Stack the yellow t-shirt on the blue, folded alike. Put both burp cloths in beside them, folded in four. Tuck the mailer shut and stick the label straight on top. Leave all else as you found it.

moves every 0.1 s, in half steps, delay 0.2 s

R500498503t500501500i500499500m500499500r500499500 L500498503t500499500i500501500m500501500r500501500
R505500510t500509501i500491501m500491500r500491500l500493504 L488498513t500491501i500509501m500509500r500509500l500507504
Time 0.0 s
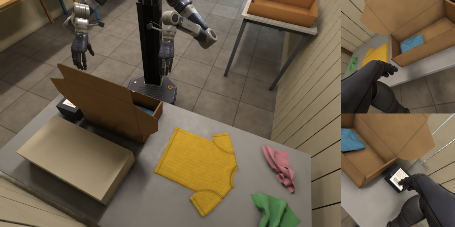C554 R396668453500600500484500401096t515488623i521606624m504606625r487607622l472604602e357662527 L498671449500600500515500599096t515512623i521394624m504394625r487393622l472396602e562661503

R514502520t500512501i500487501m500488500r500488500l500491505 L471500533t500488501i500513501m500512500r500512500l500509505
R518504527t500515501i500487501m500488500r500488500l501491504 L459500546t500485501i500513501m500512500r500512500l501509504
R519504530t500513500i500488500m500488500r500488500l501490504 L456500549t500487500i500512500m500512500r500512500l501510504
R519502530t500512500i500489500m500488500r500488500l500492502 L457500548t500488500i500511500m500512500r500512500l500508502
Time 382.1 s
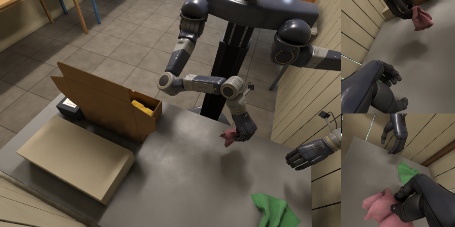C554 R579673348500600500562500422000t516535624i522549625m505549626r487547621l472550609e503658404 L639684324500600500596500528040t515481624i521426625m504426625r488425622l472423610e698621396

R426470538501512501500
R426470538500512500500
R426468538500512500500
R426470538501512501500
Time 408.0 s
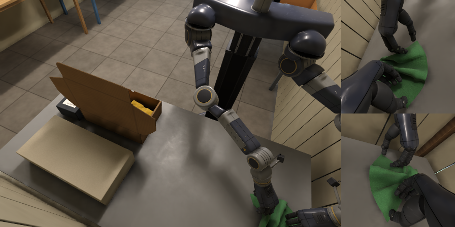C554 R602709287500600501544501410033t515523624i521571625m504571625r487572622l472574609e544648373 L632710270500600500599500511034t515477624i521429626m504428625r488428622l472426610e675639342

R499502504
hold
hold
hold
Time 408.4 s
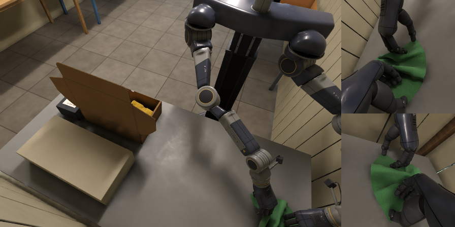C554 R602711287500600501544501410033t515523624i521571625m504571625r487572622l472574609e545648374 L632711270500600500599500511034t515477624i521429626m504428625r488428622l472426610e674640342

hold
R499496504 L500496503
L499494501
R497496506
hold
R499498504
hold
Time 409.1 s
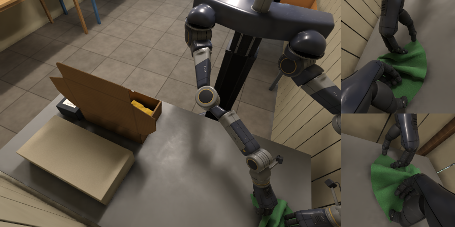C554 R602711287500600501544501410033t515523624i521571625m504571625r487572622l472574609e545648374 L632711270500600500599500511034t515477624i521429626m504428625r488428622l472426610e674639342

R500500503 L499500504
R499504504 L499506504
R499504504
R499504504
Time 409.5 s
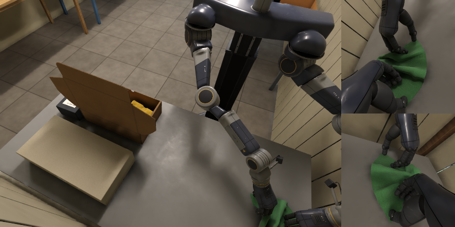C554 R602712287500600501544501410033t515523624i521571625m504571625r487572622l472574609e545648374 L632712270500600500599500511034t515477624i521429626m504428625r488428622l472426610e674640342

L500500503
Rt500499500m500501500
R499502504 L499502501
R499504504
hold
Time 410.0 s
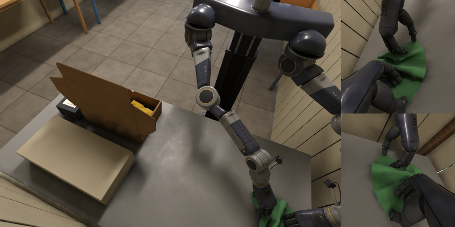C554 R602712287500600500544500410033t515523624i521571625m504571625r487572622l472574609e546648374 L632712270500600500599500511034t515477624i521429625m504428625r488428622l472426610e674640341

Rt500499501m499501501
Lt500501500
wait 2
L500502503
Rt500505500i500496500m501495500r500495500l500495500 Lt500496500i500505500m500505500r500505500l501504500
L500504503
Rt500506500i500496500m500495500r500495500l500495500 Lt500496500i500505500m500505500r500505500l500504500
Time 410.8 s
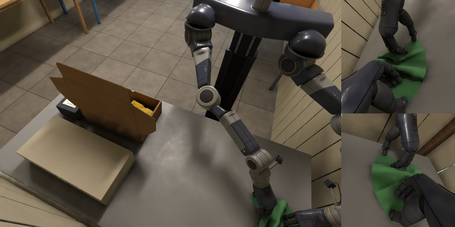C554 R602712287500600500544500410033t515523625i521571625m503571625r487572622l472574609e546648374 L632712270500600500599500511034t515478624i521429625m504429625r488428622l472426610e674640341

Rt500506500i500496500m500495500r500495500l500495500 Lt500496500i500505500m500505500r500505500l500505500
R497506503t500505500i500496500m500495500r500495500l500494500 Li500505500m500505500r500505500l500505500
Rt500505500i500496500m500495500r500495500l500494500 Lt500496500i500505500m500505500r500505500l500506499
Rt500506500i500496500m500495500r500495500l501494500 Lt500496500i500505500m500505500r500505500l500506499
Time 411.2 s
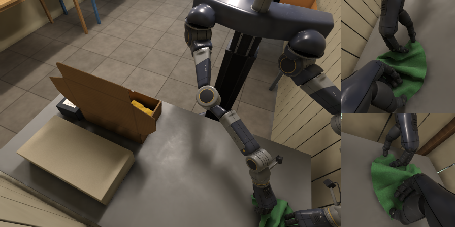C554 R602712287500600501544501410019t515529625i521564625m504563625r487564622l472565609e546648374 L632712270500600500599500511021t515472624i521437625m504437625r488436622l473433610e674640341

Rt500506500i500496501m500495500r500495500l501494500 Lt500496500i500505500m500505500r500505500l500506500
R497504503t501506499i500496500m500494499r500495500l500494500 Lt500496500i500505500m500505500r500505500
Rt501507500i500494500m500494500r500495500l500494500 Lt500496500i500505500m500505500r500505500l500505500
Ri500493500m500495500r500494500l500494500 Lt500495500i500505500m500505500r500505500l500505500
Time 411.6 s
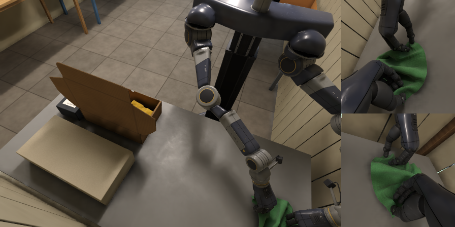C554 R602712287500600501544501410008t515535625i521560626m504556625r487557622l472557610e546648374 L632712270500600500599500511010t515468624i521443625m504443625r488443622l472440609e674640341

R499506504t500505500i500494500m500495500r500494500l500494500 Lt500495500i500505500m500505500r500505500l500505500
Rt500507499i500493499m500494500r500494500l500495500 L500502503t500495500i500505500m500505500r500505500l500505500
Rt500505499i500492498r500495500 Lt500495500i500505499m500505500r500506500l500506500
Rt501510497i500493498m500497498 Lt500494500i500505499m500505500
